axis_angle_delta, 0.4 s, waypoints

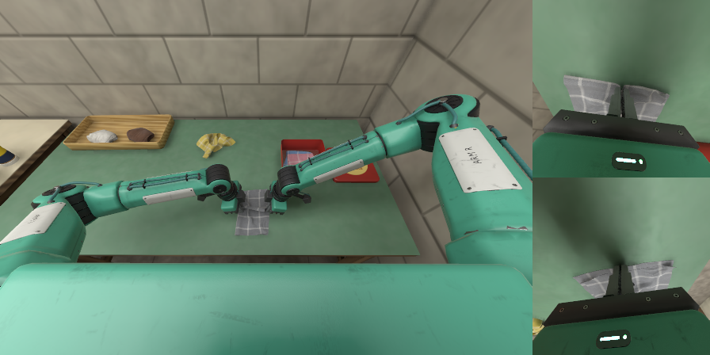R 437 -12 21, 1 28 -96, -100 0 -1, 3. L 436 103 18, -1 -21 -98, 100 -3 -1, 4. Base. Head 0 54. Camera 129 1 666, 58 0 -81, 0 -100 0

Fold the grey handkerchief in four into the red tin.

right position: 0.1 0.0 3.1; rotation: -0.96 0.28 -0.02 1.8; gripper: 0.4
left position: 0.1 0.0 3.2; rotation: 0.99 0.15 0.01 0.5; gripper: 0.5
base: 0.0 0.0 0.0
